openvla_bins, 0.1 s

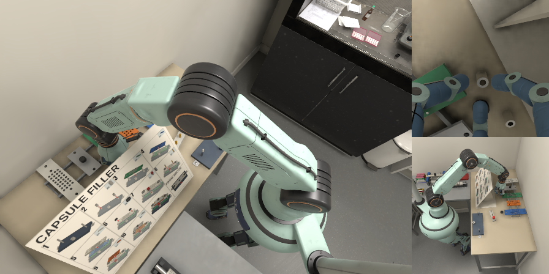R -305 87 775, -6 52 85, -9 85 -52, 30, tips 0 -23 147, 20 11 147, -20 11 146. Base. Camera 812, 13 -47 -87

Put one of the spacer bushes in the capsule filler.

127 130 130 128 128 128 53 128 128 128 128 128 128 128 128 128 128 128 128
